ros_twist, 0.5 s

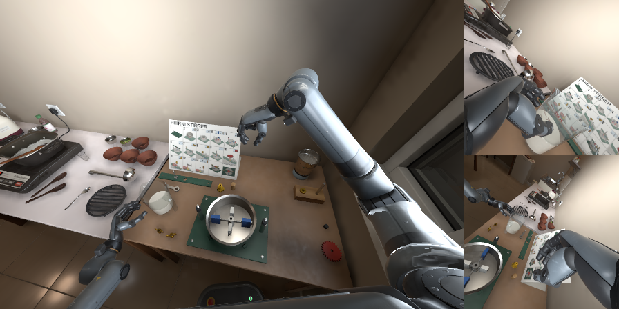R 529 -99 404, 0 0 -100, 43 90 0, 19, tips 17 29 124, 25 65 125, 6 65 125, -13 40 67. L 453 372 107, 71 -69 -15, -69 -72 0, 45, tips 17 -16 123, 27 -81 125, 6 -75 125, -16 -82 121. Base. Head -4 46. Camera 131 -6 753, 69 -5 -72, -7 -100 0

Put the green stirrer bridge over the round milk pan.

right_twist: {linear: {x: 0.000, y: 0.000, z: 0.000}, angular: {x: 0.00, y: 0.00, z: 0.00}}
right_gripper: {position: 0.019}
right_thumb: {thumb_x: 0.000, thumb_y: 0.000, thumb_z: 0.000}
right_index: {index_x: 0.000, index_y: 0.000, index_z: 0.000}
right_middle: {middle_x: 0.000, middle_y: 0.000, middle_z: 0.000}
right_ring: {ring_x: 0.000, ring_y: 0.000, ring_z: 0.000}
left_twist: {linear: {x: 0.000, y: 0.000, z: 0.000}, angular: {x: 0.00, y: 0.00, z: 0.00}}
left_gripper: {position: 0.031}
left_thumb: {thumb_x: 0.000, thumb_y: -0.012, thumb_z: 0.000}
left_index: {index_x: -0.001, index_y: 0.015, index_z: 0.000}
left_middle: {middle_x: 0.000, middle_y: 0.016, middle_z: 0.000}
left_ring: {ring_x: 0.001, ring_y: 0.015, ring_z: 0.000}
cmd_vel: {linear: {x: 0.000, y: 0.000}, angular: {z: 0.000}}
head: {pan: 0.00, tilt: 0.00}
